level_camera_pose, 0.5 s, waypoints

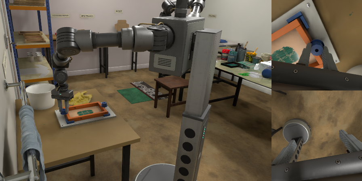R 232 302 1770, 0 100 0, 49 0 87, 110. L -385 586 1112, 1 100 -1, -97 1 22, 28. Base. Camera 643, 2 37 93, 100 -4 0
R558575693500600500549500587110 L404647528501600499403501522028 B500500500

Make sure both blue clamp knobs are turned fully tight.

L404647528501600499413501549000
